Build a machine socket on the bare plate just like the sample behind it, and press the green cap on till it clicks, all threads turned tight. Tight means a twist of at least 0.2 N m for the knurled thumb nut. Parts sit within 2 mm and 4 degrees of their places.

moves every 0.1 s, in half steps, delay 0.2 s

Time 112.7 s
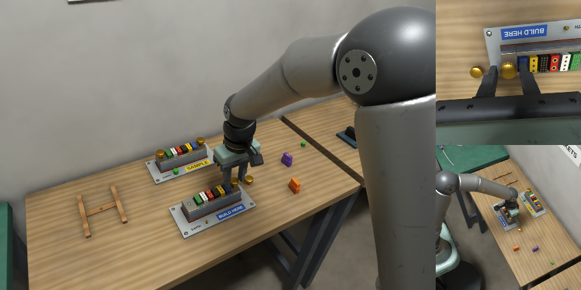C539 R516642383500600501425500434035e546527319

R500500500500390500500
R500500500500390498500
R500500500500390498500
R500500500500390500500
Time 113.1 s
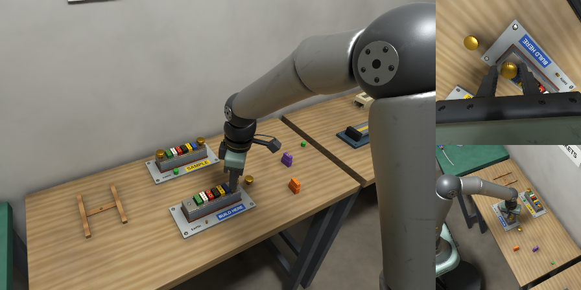C539 R516642383500600500500500400035e551527321

R502500500500390500500
R500502500500390500500
R500500500500390500500
R500500500500390500500
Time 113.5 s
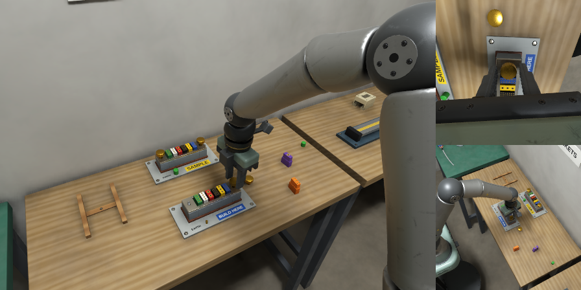C539 R516642383500600500575500434035e557527324

R500500500500390500500
R500500500500398500500
R500500500500438500500
R500500500500480500500
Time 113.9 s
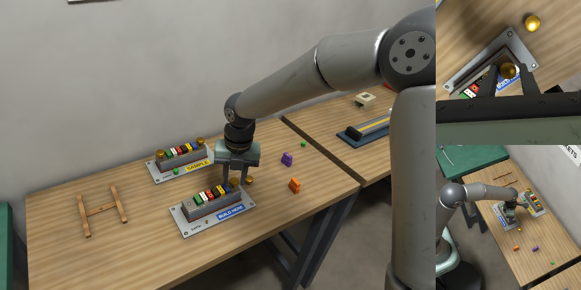C539 R516642383500600501598500521035e562528328

hold
R500500500
R500500500500500500465
hold
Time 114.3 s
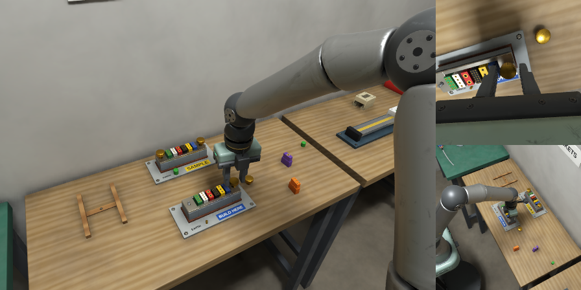C539 R516642383500600501595500530035e563529328

hold
hold
R500500500500508500500
R502500500500548500500
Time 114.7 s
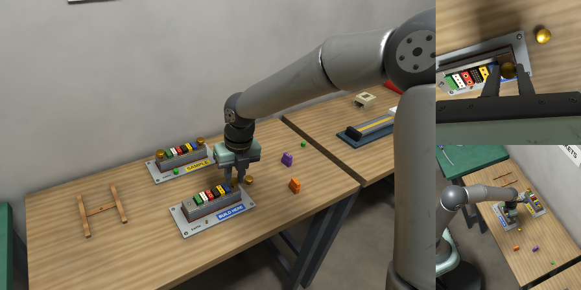C539 R516642383500600501595500531025e563529328

R502500500500590500500
R500500500500608500500
R500500500500610500500
R500500500500610500500e471496483
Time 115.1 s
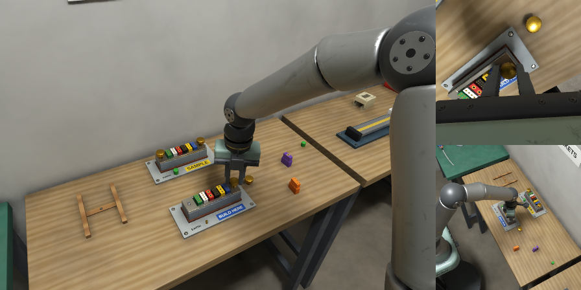C539 R516642383500600500597500474024e559528326

R500500500500610500500
R500500500500610500500
R500500500500610500500
R500500500500610500500
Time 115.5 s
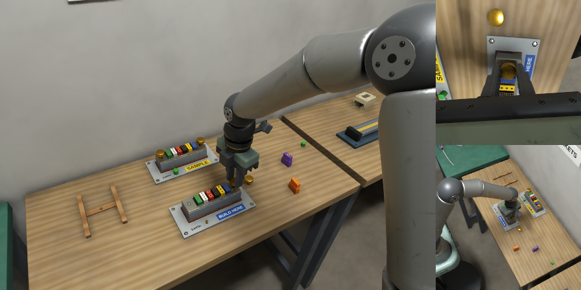C539 R516642383500600500534500406024e553527323

R500500500500610500500
R500500500500610500500
R500500502500610500500
R500500502500610500500
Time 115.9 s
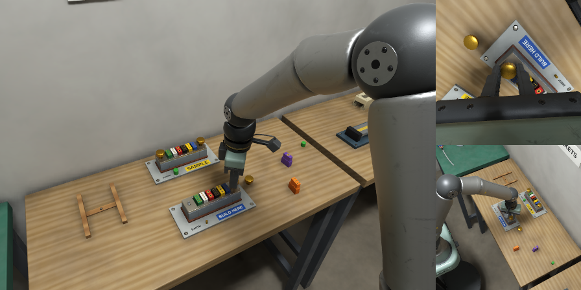C539 R516642383500600500462500408024e548527320

R500500502502610500500
R500500502502610500500
R500500502500612500500
R500500502500612500500
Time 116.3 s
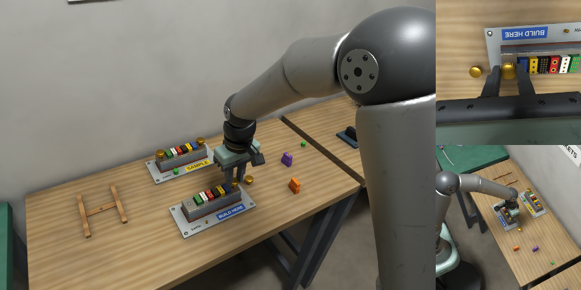C539 R516642383500600500405500468024e544527318

R500500502500610500500
R500500502500610500500e468504485
R502500502502610500500
R502500502502610500500
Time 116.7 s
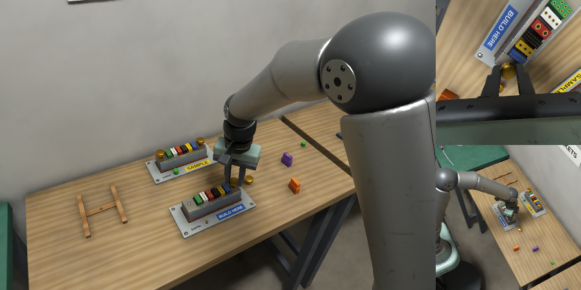C539 R516642383500600500414500551024e538528315

R502500502500610500500
R502500502500610500500
R502500502500610500500
R502500500500610498500
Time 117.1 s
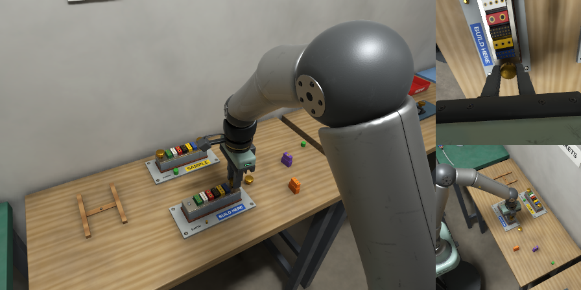C539 R516642383500600500481500598024e531530312

R502500500500612498500
R502500500500610500500
R502500500500610500500
R502500500500610500500
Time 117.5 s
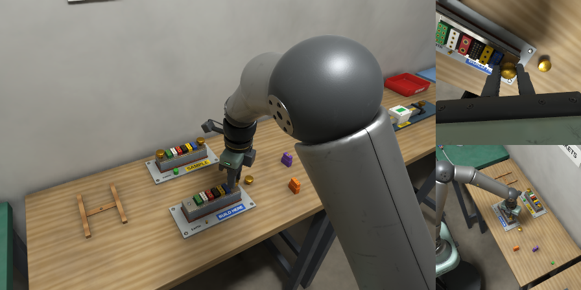C539 R516642383500600500562500579024e524532309

R502500500500602500500
R502500500500564500500
hold
hold
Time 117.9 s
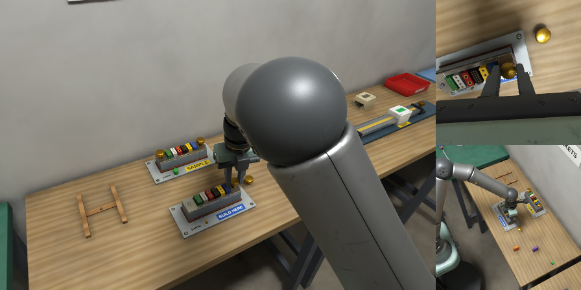C539 R516642383500600501598500521024e517536306

hold
R500500500500500500510
hold
hold
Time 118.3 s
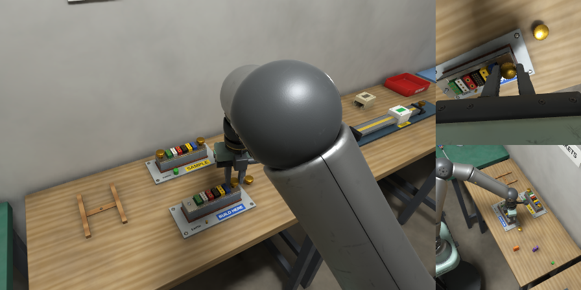C539 R516642383500600501598500519034e517536306

hold
R500500498500474500500
R500502498500428500500
R502500500500400498500
R502500502500392498500
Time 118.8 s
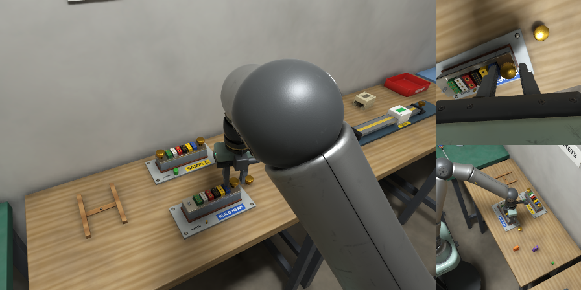C539 R516642383500600500594500534034e520534307

R500500500500390500500
R500500500498390500500
R500500500500390500500
R498500500500390500500
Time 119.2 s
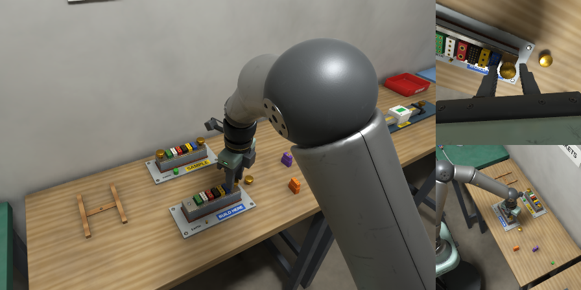C539 R516642383500600500537500593034e528531310

R500498498500390500500
R500498502500390500500
R502500500498390500500
R500500500498390500500
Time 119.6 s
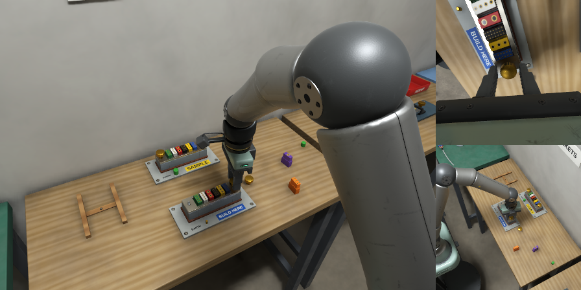C539 R516642383500600501446500584034e535529313

R500500500500390500500
R500500500500390500500
R500500500500390500500
R500500500500390500500e518498509
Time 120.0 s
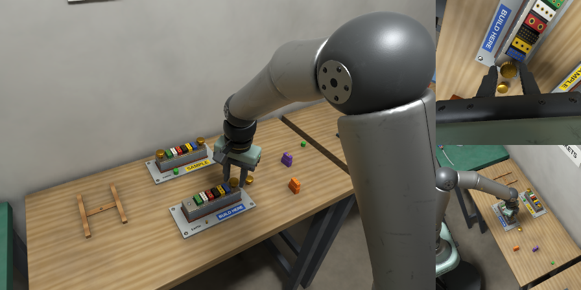C539 R516642383500600500401500514034e541527316

R500500500500390500500
R498500500500390500500
R500500500500390500500
R500500500500390500500
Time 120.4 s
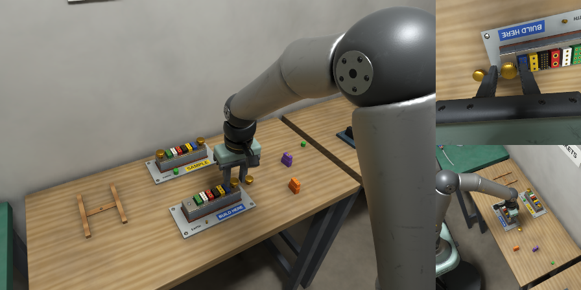C539 R516642383500600500418500443034e546527319

R500500500500390500500
R500500500500390500500
R500500500500390500500
R500500500500390500500
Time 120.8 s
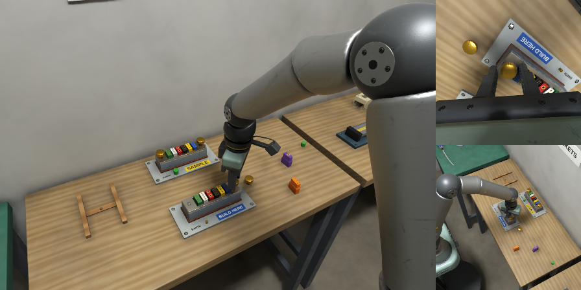C539 R516642383500600500489500401034e551527321

R500500500500390500500
R500500500500390500500
R500500500500390500500
R500500500500390500500
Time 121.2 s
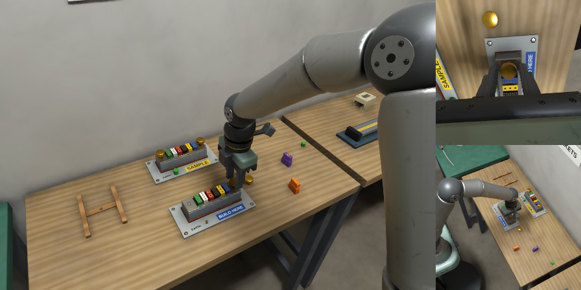C539 R516642383500600500567500426034e556527324

R500502500500392500500
R500502500500390500500
R500500500500416500500
R500500500500462500500
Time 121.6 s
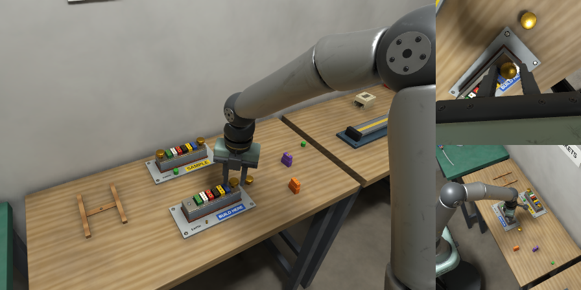C539 R516642383500600500600500502034e562528328

R500500500500490500500
hold
hold
R500500500500502500466
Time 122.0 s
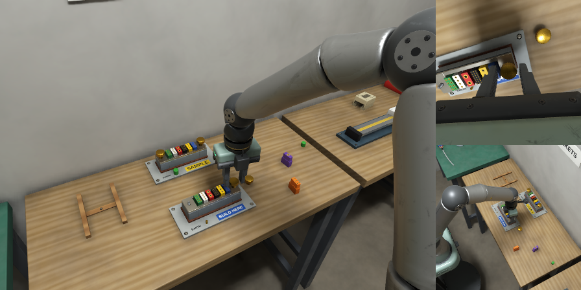C539 R516642383500600500595500530034e563529328

hold
hold
hold
R500500500500524500500
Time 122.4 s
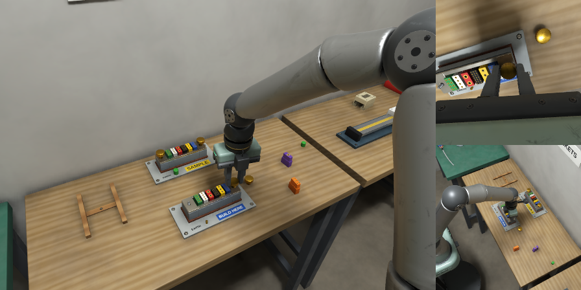C539 R516642383500600500596500529025e563529328

R502500500500568500500
R502500500500600500500
R500500500500608500500
R500500500500608500500
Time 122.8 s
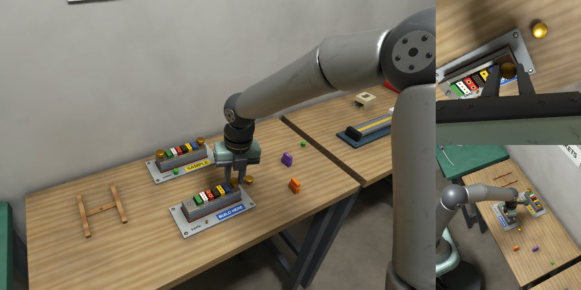C539 R516642383500600500600500495025e560528327

R500500500500610500500e471494481
R500500500500610500500
R500500500500608500500
R500500500500608500500
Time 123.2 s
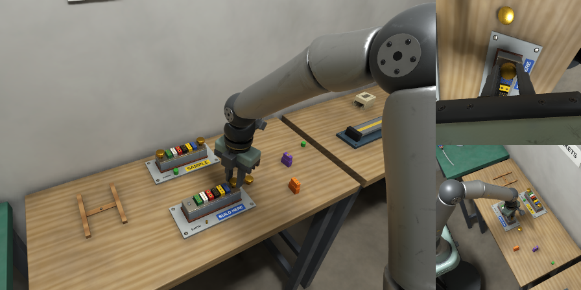C539 R516642383500600500562500422025e554527323

R500500500500610500500
R500500500500610500500
R500500500500608500500
R500500500500608500500
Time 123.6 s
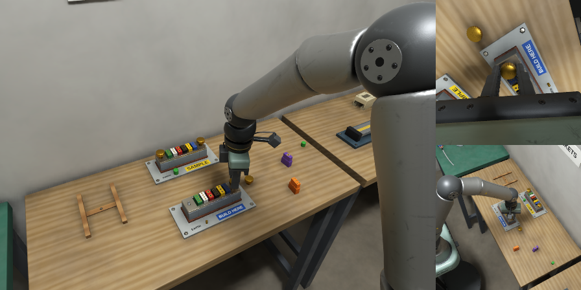C539 R516642383500600500483500401025e549527321

R500500500500610500500
R500500502500610500500
R500500502500608500500
R500500502500608500500
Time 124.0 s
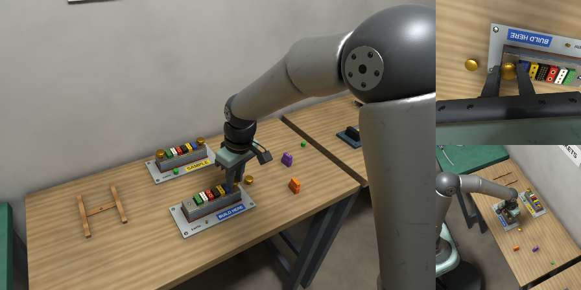C539 R516642383500600500415500447025e544527318

R500500502500610500500
R500500502500610500500
R502500502500610500500
R502500502500608500500
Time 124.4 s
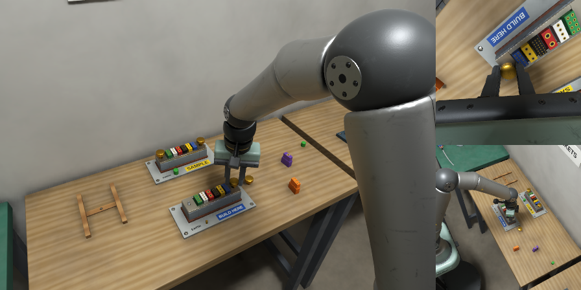C539 R516643383500600500404500528025e539528315

R502500502500608500500
R502500502500610500500e466510485
R502500500500610500500
R502500500500610500500
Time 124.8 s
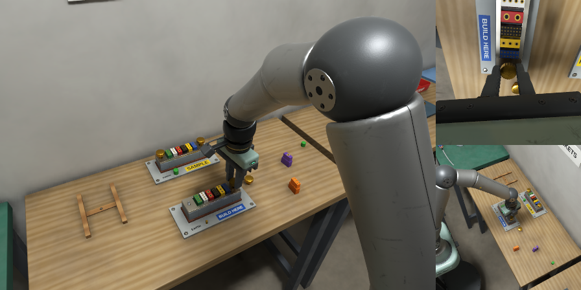C539 R516643383500600500457500590025e532529312

R502500500500608500500
R502500500500596498500
R502500500500578498500
R502500500500564500500
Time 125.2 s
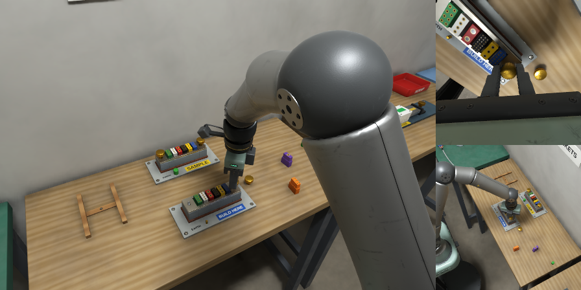C539 R516643383500600500537500593025e526532309

R500500500500560500500
R500500500500560500500
R500500502500560500500
R502500500500562500500
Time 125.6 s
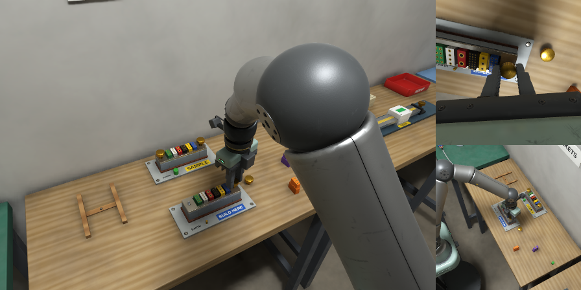C539 R516643383500600500580500560025e521534308

R500500500500560500500
R500500500500546500500
R500500502500524498500
hold
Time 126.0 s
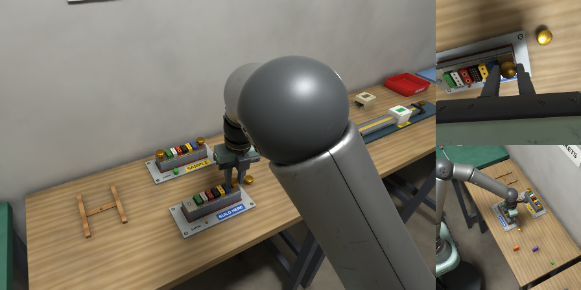C539 R516642383500600500597500526025e517536306

R502500500500502500500
hold
hold
R500500500500500500510
hold
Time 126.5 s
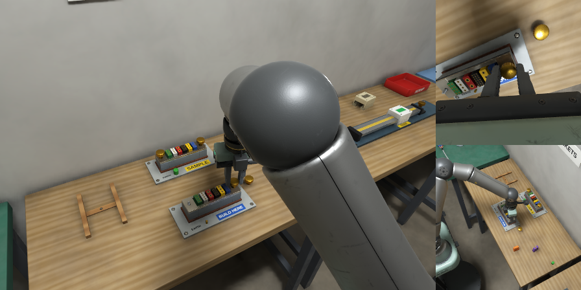C539 R516642383500600500598500520025e517536306

hold
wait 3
R500486500
R502472500
R504466502500492500500
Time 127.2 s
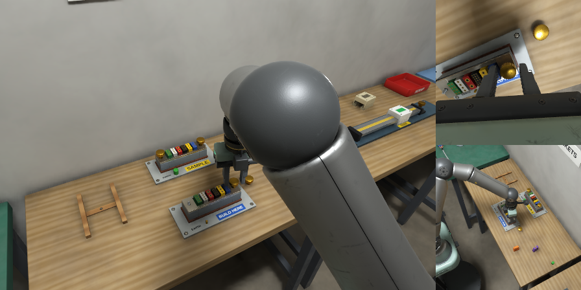C539 R516642383500600500598500520035e517536306

R506470508500480500500
R508480510500458500500
R510492512500434500500
R514498514500416500500
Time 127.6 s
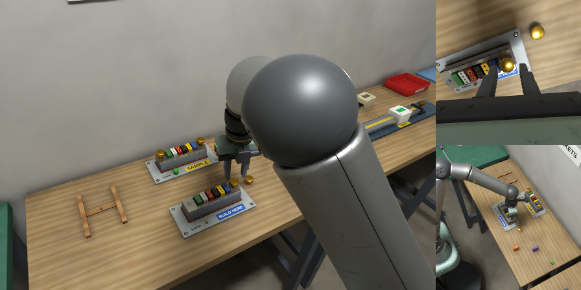C539 R517635384500600500593500537035e521533305

R514500516500404500500
R514500514500400500500
R512502512500400500503
R510504512500400500500
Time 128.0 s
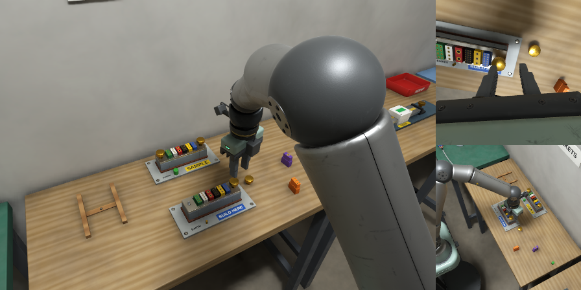C539 R520635387500600500555500583035e529530310

R512506512500400500500
R512506512500398500500
R510504512500398500503
R510506510500400500500
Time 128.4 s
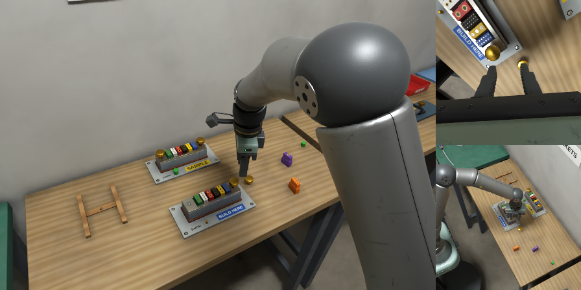C539 R522636390500600500481500598038e535529315

R510508510500400500500
R508508510500400500500
R508508510500400500500
R510510508498398500500
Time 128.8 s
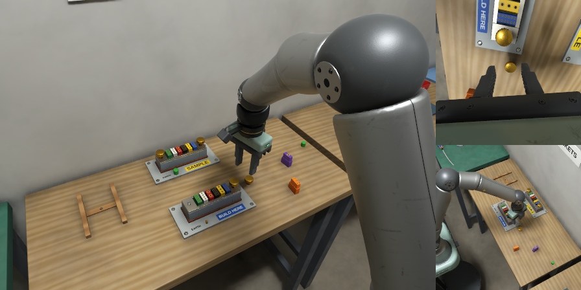C539 R525638393500600500412500548041e541529319

R510512508498398500500e517504519
R508512508500400500500
R506512508500400500500
R508514508500400500500
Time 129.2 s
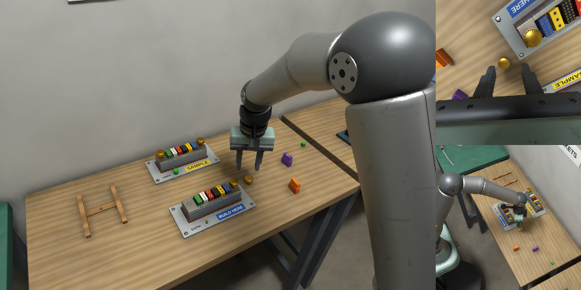C539 R527640395500600500404500472041e545529323

R506516508500400500500
R506516506500404500500
R506516506500410500500
R504516504500424500500
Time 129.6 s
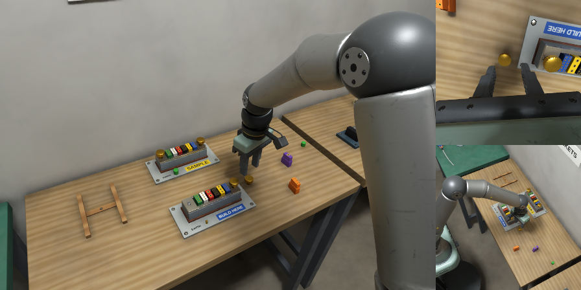C539 R528643396500600500442500418041e551531328

R502514502500442500500
R502514502500462500500
R502512502500478500500
R502506500500488500500
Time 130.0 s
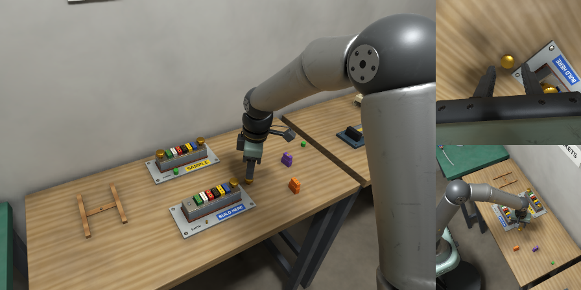C539 R529646397500600500491500400041e554532331

hold
hold
hold
R500510500
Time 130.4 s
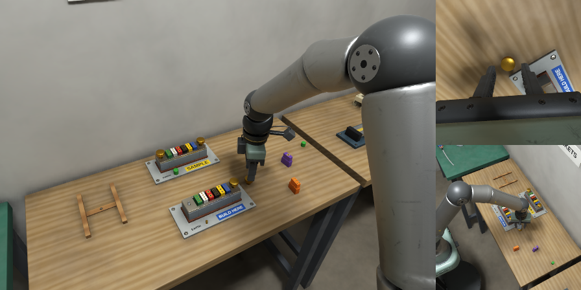C539 R529647397500600500499500400041e554532331

R498520500
R498528502
R500528500500500500493
R500522500
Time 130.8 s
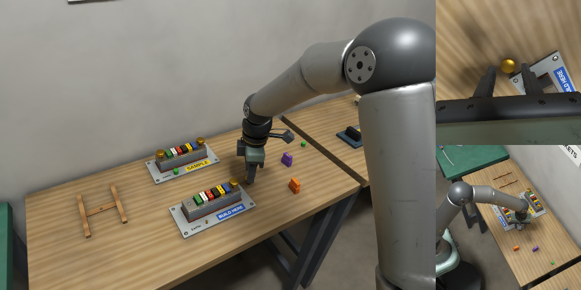C539 R529651397500600500499500400041e553534333

R500512500
R500506500
hold
hold
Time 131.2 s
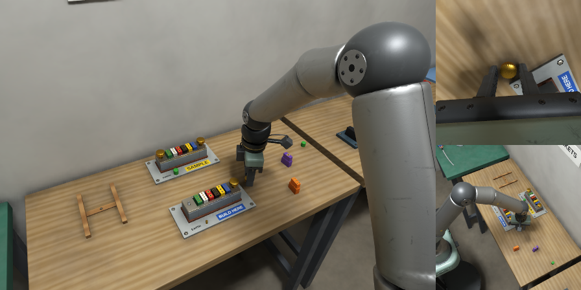C539 R529655397500600500499500400034e553535335

R500500500500500500466
hold
hold
hold
hold
